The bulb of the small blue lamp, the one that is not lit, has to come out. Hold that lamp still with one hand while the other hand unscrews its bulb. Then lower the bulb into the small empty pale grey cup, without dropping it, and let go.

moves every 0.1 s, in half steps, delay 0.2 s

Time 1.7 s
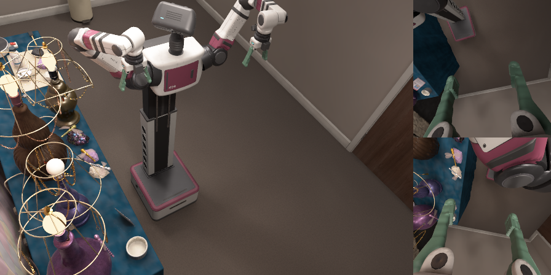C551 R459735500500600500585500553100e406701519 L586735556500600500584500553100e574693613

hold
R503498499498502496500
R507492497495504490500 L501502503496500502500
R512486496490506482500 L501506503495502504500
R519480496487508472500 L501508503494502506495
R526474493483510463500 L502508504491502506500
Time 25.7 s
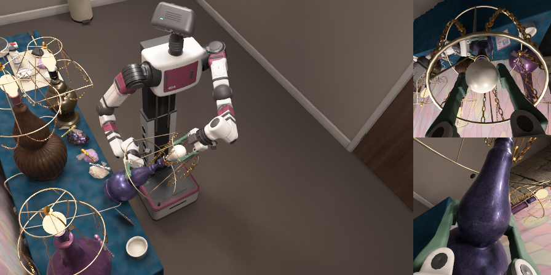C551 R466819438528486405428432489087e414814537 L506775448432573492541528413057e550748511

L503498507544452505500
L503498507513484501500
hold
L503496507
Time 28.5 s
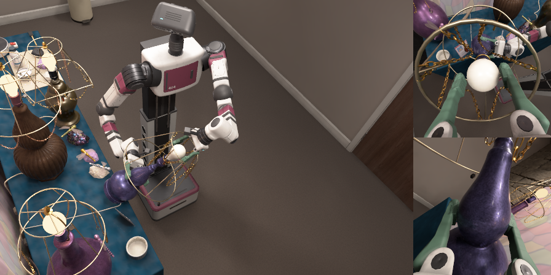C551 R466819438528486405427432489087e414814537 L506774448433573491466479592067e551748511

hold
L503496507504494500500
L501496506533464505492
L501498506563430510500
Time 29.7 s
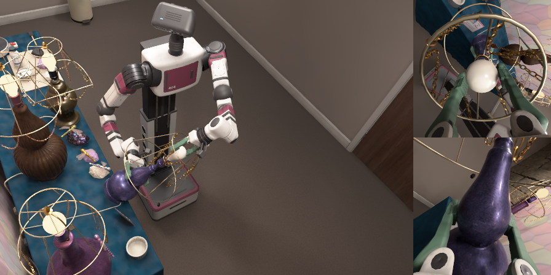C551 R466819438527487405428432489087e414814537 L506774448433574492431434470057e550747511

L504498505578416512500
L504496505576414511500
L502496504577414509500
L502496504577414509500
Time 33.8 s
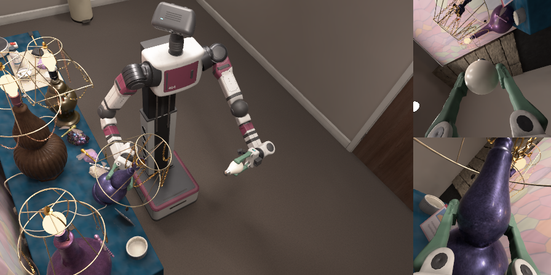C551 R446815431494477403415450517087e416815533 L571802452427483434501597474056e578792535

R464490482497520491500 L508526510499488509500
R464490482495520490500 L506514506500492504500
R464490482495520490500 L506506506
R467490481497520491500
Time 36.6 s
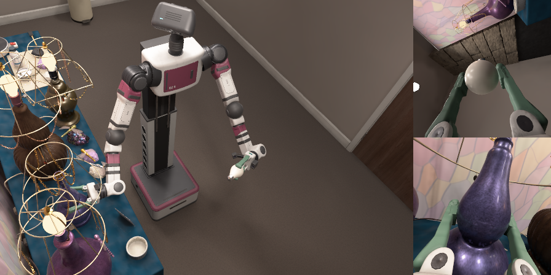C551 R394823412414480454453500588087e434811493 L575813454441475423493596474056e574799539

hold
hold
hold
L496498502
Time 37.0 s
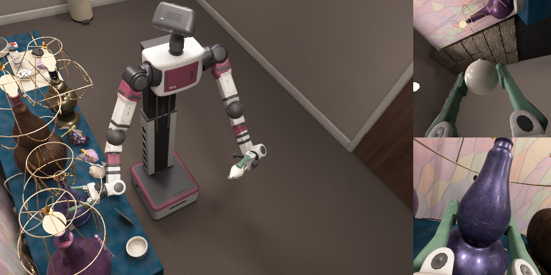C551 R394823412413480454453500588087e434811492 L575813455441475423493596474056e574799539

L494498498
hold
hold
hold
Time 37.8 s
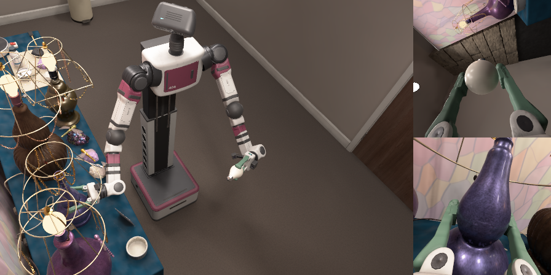C551 R394823412413480454453501588087e434811493 L574813454441475423493596474056e574799538

hold
L501498506
hold
hold
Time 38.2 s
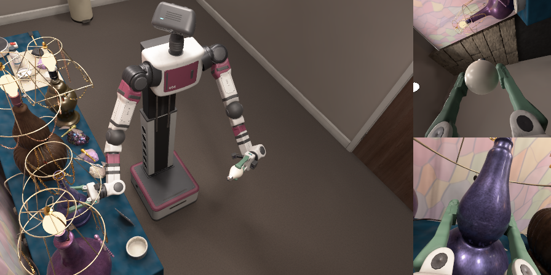C551 R394823413413480454453501588087e434811493 L574813454441475423493596474056e574799538

R500492504
hold
hold
hold
hold
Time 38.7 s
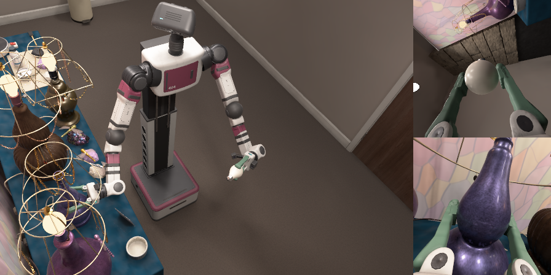C551 R394823412413480454453501588087e434811493 L574813454441475423493596474056e574799539

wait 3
R501490506500500500513
R501496506
R502496504
hold
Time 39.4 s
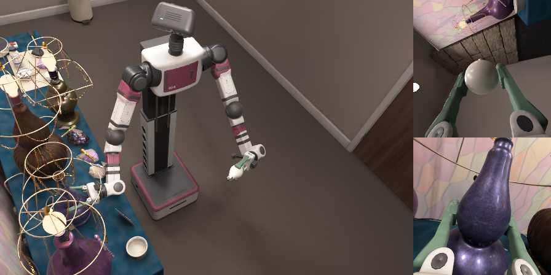C551 R394823412413480454453500588087e433812493 L574813454441475423493596474056e574799539

hold
hold
hold
R507508504
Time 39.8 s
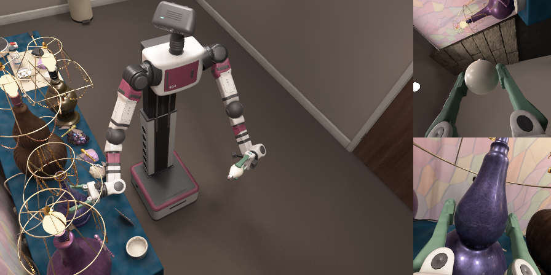C551 R394822413413480454453501588100e434811493 L574812455441475424493596473056e574799538

R517512514502502501500
R534514522501502498500
R551516528499502497460
R566516531497504493460
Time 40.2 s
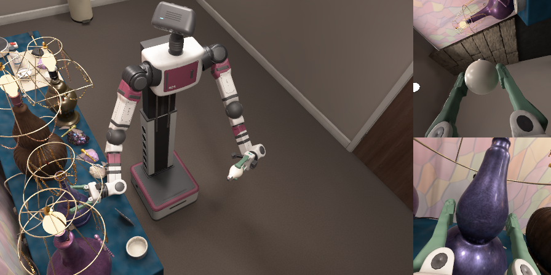C551 R396824414413480455454500589100e435812493 L574813454441475423493596473056e574799538

R574512529494506484460
R576506523490508475500
R574504514487510465460
R571504505486510460464
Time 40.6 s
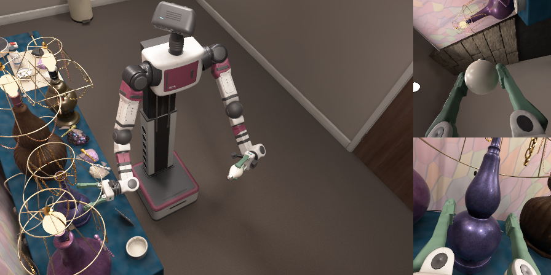C551 R410827420411485457456505590098e442816497 L574812454441475423493596473056e574799539

R568504498486510455500
R565506495487510454500
R564508494487510454500
R564510494487510454500
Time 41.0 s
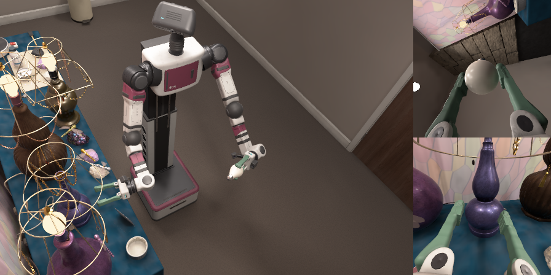C551 R426828422407509464468526591065e453817495 L574813454441475423493596473056e574799539

R564510494487510454500
R565510492488510452500
R568512491489510450500
R569514492491510451500
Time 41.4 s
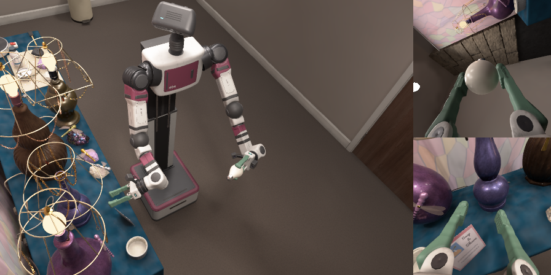C551 R440830420413538469487544589056e462814491 L574813454441475423493596473056e574799538

R568514494493512452500
R568512494494512451500
R569512497495514452500
R570510498497514453500
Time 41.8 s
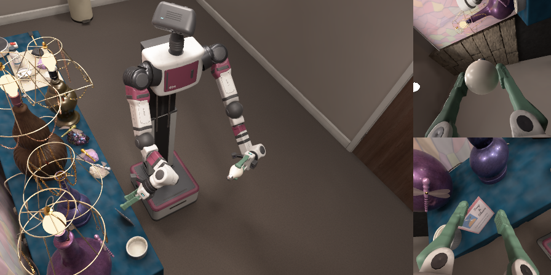C551 R456833418430566471513551585056e468810487 L574812454441475423493596473056e574799538

R572510499497514453500
R574508500500516452500
R574504503503516452500
R573502504504516453500
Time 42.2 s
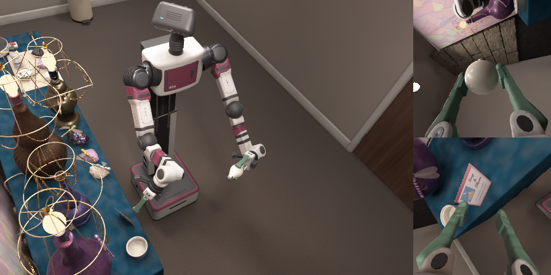C551 R472836417455586475539544580056e471806484 L574812454441475423493596473056e574799538

R575500506506518454500
R577494509506518454500
R577490514509518453500
R579486518513518454500
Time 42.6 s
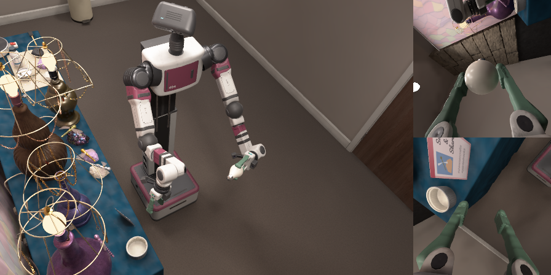C551 R488837418485597481563524574056e472804481 L574812454441475423493596473056e574799539

R580480520513518454500
R579476522516518453500
R577474524518518454500
R575470527518518457500
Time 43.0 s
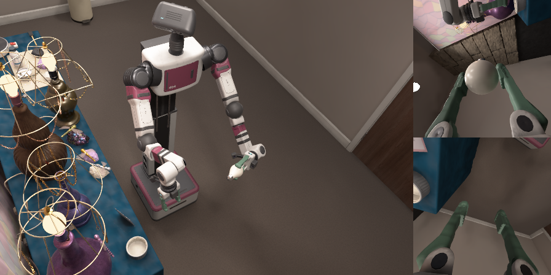C551 R506833422518598489576494565056e471802479 L574812454441475423493596473056e574799539

R573466528520516458500
R571464529521516456500
R570462528523516458500
R569462530524516459500
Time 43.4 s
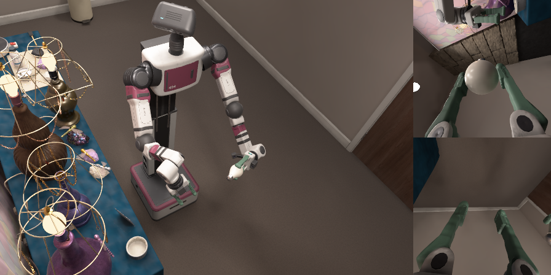C551 R523827427548588497576460551056e470803479 L574812454441475423493596473056e574799539

R568460532525516457500
R565458532525514457500
R563456531524514459500
R560456529524514463500
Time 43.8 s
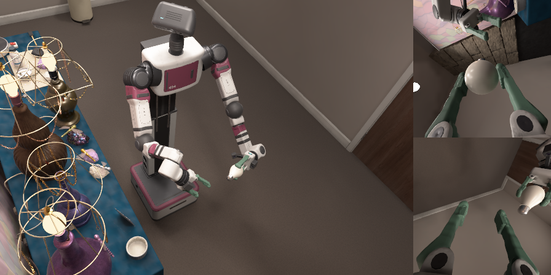C551 R539818434573568504564430532056e469805481 L574812454441475423493596473056e574799538

R552458526523512467500
R539466520518508471500
R526476515513506480500
R515486507508504488500 L500500500
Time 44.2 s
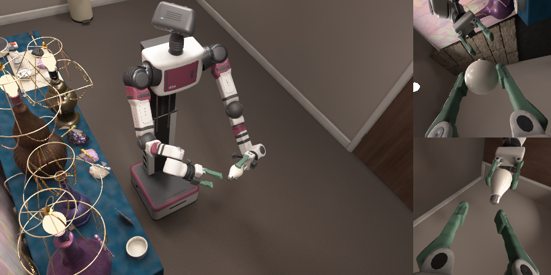C551 R552808440590544506543411511056e471808485 L574812454441475423493596473056e574799538

hold
hold
hold
hold
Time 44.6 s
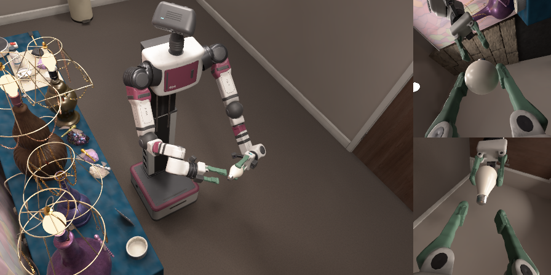C551 R556805442594534505534406504056e472809487 L574812454441475423493596473056e574799538

hold
R498502499
R498504496
hold
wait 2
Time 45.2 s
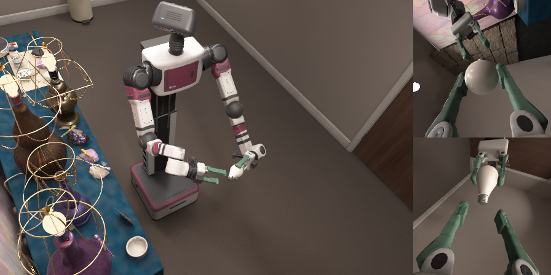C551 R556805441594534505534406504056e472809487 L574813454441475423493596473056e574799538

R506502502
R513504501
R521506501
R527508503
R534512503
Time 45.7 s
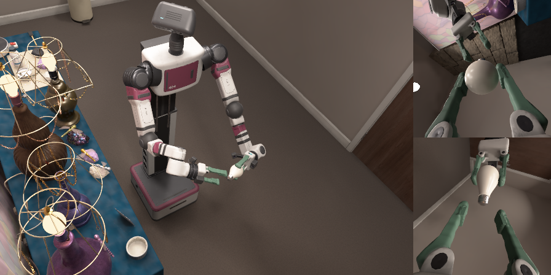C551 R557806442594534506534406504056e473809487 L574812454441475423493596473056e574799538

R536512504
R530510505
R522508502500500500485
R515506503
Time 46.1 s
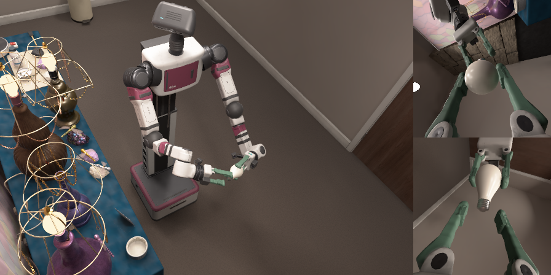C551 R564808442594534506534406504056e479808488 L574813454441475423493596473056e574799538

R509502501
R504500500
hold
hold
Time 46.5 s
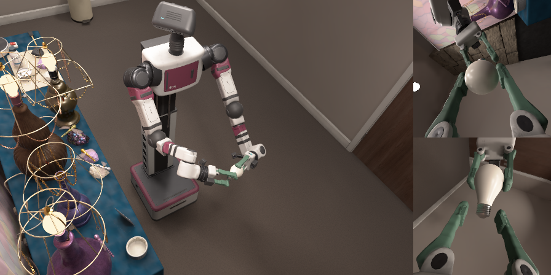C551 R568810442594534506534406504053e482807489 L574813454441475423493596473056e574799538

R499500502500500500479
hold
hold
R500500500
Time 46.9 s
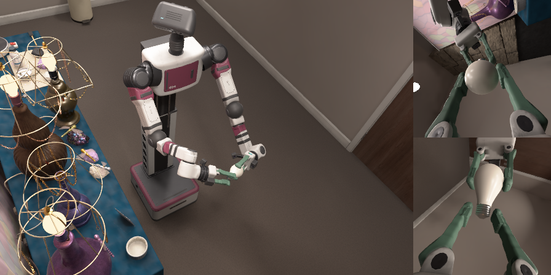C551 R568810443594534506534406504036e482807489 L574813454441475423493596473056e574799538

hold
R500500500499500502494
hold
R500500500500500500500
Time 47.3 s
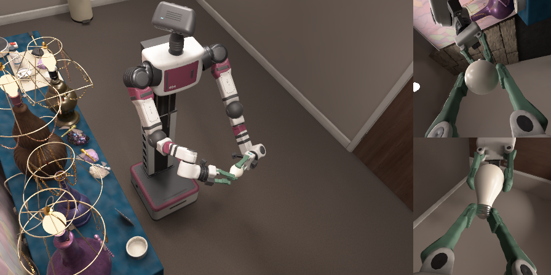C551 R568810443594534506534406504023e482807489 L574813454441475423493596473056e574799538

hold
hold
L499500502500500500522
hold
hold
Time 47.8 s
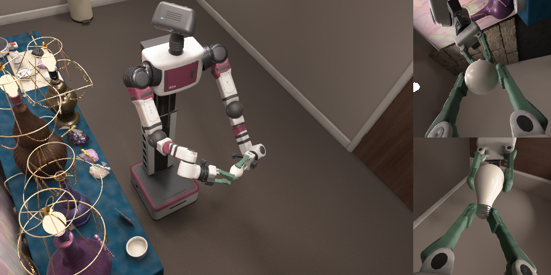C551 R568810443594534506534406504023e482806489 L574813454441475423493596473056e574799538

L500498500
hold
hold
hold
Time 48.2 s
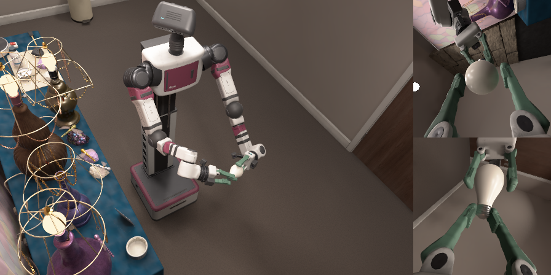C551 R569810442594534506534406504023e482806489 L574812454441475423493596474075e574799539

hold
R496498495
R488496485
R476492470496500502500
R463492455491502503500
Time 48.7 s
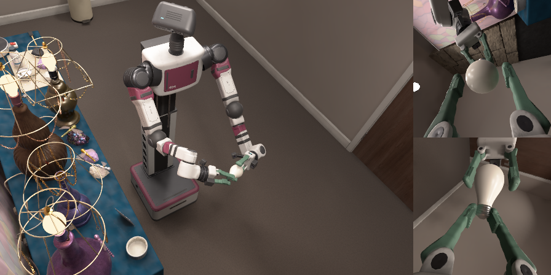C551 R568810442594534506534406504023e482806489 L574812454441475423493596473078e574799539

R453496441483502508500
R446500432474504514500
R443508430466506519500
R445518434462504523500
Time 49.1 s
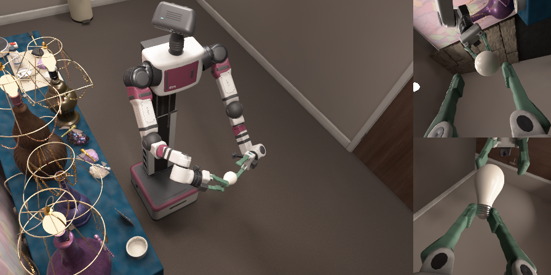C551 R559809431592539501539409513023e477803482 L574812454441475423493596474078e574799539

R449524439460504524500
R450526441461504527500
R449530446463502528500
R448530448463500531500
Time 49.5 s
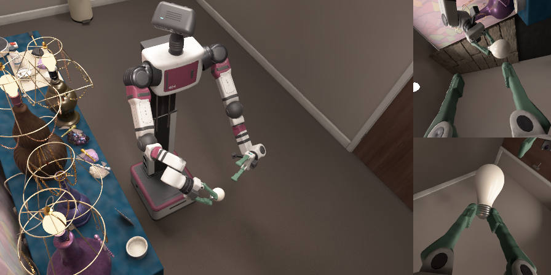C551 R547813416583553485555425536023e472800477 L574812454441475423493596473078e574799539

R444528450464500534500
R445524453464498534500
R446524458467496533500
R445522460469496537500
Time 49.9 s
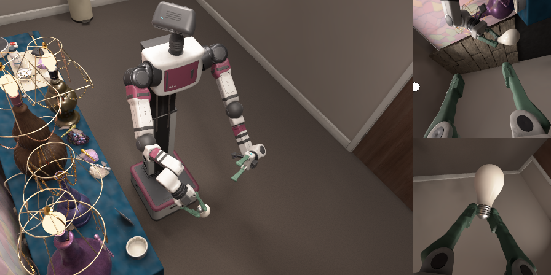C551 R535819404569565469569453554023e471799476 L574812454441475423493596474078e574799539

R444520461471496538500
R443516466473494538500
R444512469475492539500
R443510470476492541500
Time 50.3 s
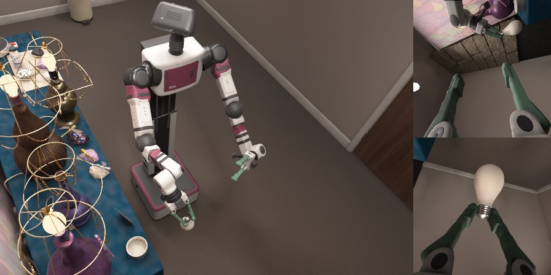C551 R522824396551573455575488565023e471799476 L574812454441475423493596474078e574799539

R441508474479494544500
R441506476482494543500
R445502479482492543500
R445502481483492541500
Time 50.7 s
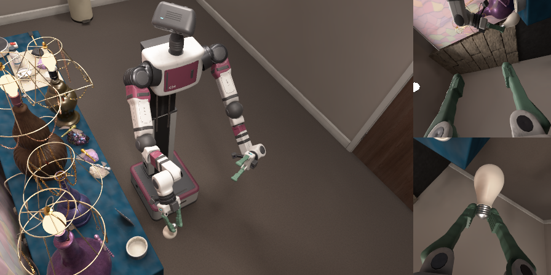C551 R509826389529578445569523569023e471798475 L574812454441475423493596474078e574799539

R450504485487492539500
R454504487489494536500
R457502489491494532500
R459504490492494531500
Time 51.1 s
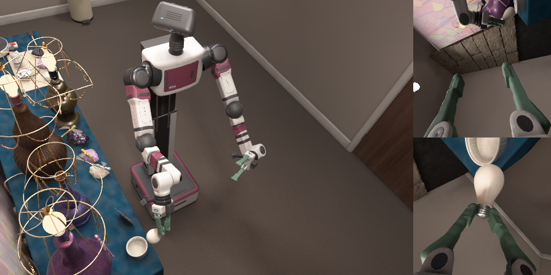C551 R497827385509577437553550569023e471798475 L574812454441475423493596473078e574799539

R462504489492494531500
R467506493494494527500
R473504497496496521500
R481502497496498514500
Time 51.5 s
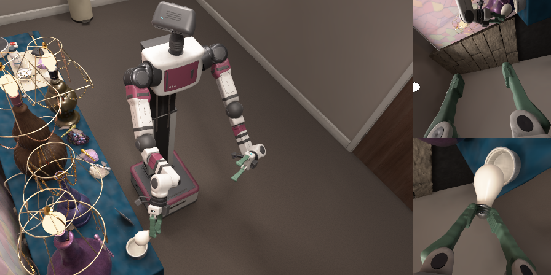C551 R488828383494574433536564568023e470799476 L574812454441475423493596474078e574799539

R489500498496498509500
hold
hold
hold
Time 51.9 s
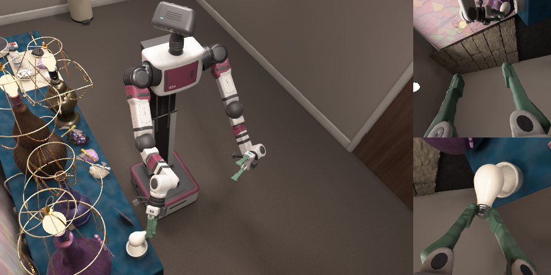C551 R485829382488571431528569567023e470800476 L574812454441475423493596474078e574799539

hold
R498504499
R499512497
R499520494
R500526493
R501532491
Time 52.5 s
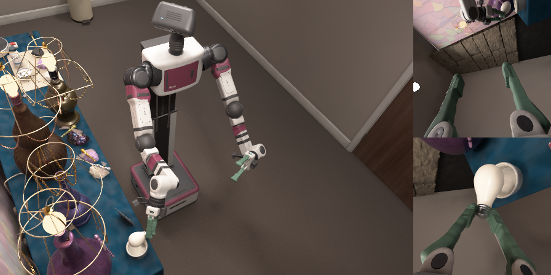C551 R485830382488571431528569567023e470800476 L574812454441475423493596473078e574799539

R500536493
R500534496
R501530498
R500524500
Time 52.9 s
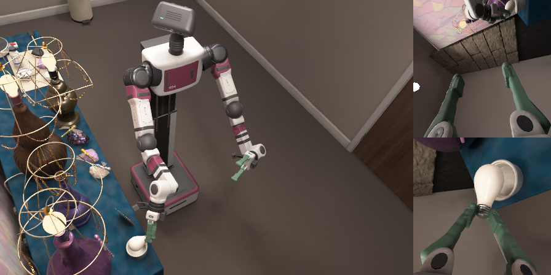C551 R484837380488571431528569567023e472799476 L574812454441475423493596474078e574799539

R499520502
R499516502
R500514500
R500512500
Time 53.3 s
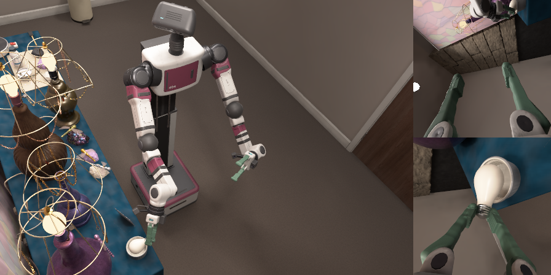C551 R485843380488571431528569567023e473798476 L574812454441475423493596474078e574799539

R499510502
R500508500
hold
R502504501
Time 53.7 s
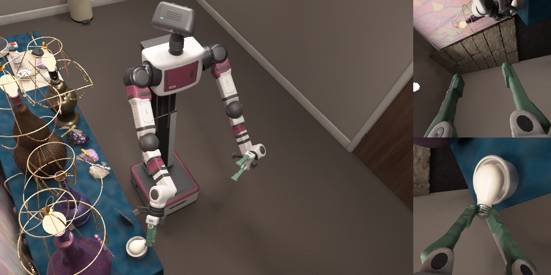C551 R484846380488571431528569567023e474797475 L574812454441475423493596474078e574799539

hold
hold
R502502501501500498522
hold
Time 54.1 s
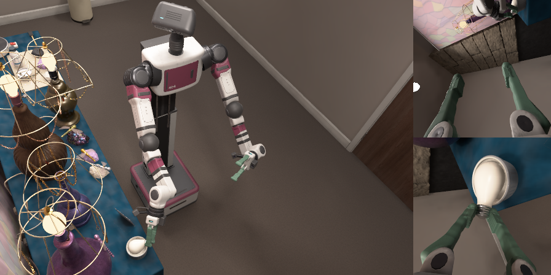C551 R484846380488571431528569566023e474797475 L574812454441475423493596473078e574799539

hold
hold
hold
L500500500
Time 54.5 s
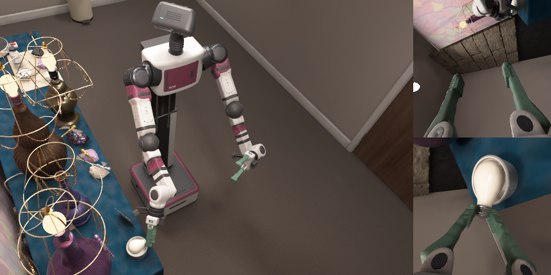C551 R484846380489571431528569567023e474797475 L574812454441475423493596473078e574799539

hold
hold
R499498502
R501494503
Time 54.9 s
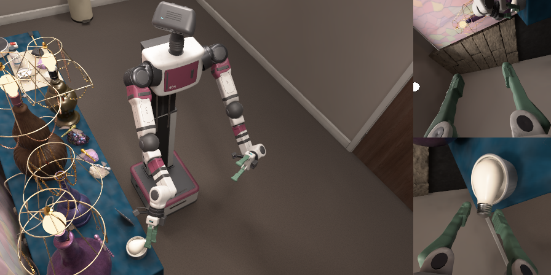C551 R485847380489572431528569567045e474797475 L574812454441475423493596473078e574799539

R503488507
R502480511
R502472518
R504464524
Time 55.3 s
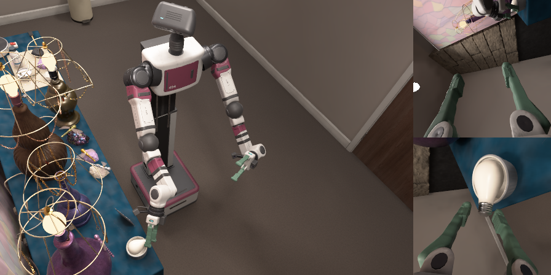C551 R485845380489571431528569567045e473798476 L574812454441475423493596473078e574799538

R504456527
R504450531
R504446534
R506444535
